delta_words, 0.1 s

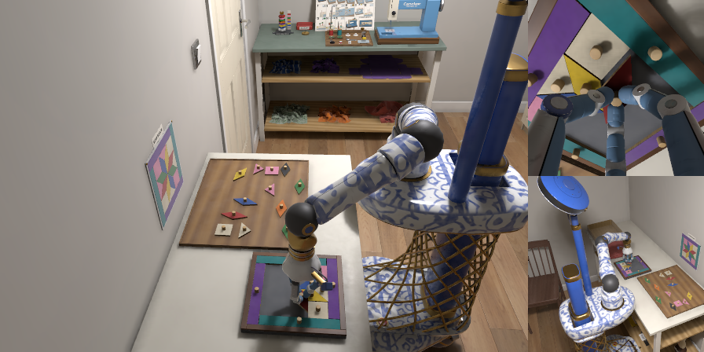R 54 862 678, 0 100 0, -100 0 -9, 7, tips 0 -11 146, 11 6 146, -10 5 146. Base. Camera 1717, -3 59 81, 100 5 0

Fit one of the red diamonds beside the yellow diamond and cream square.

R down 9 cw 1 close 7t500507496i489494494m510495494 B500500500
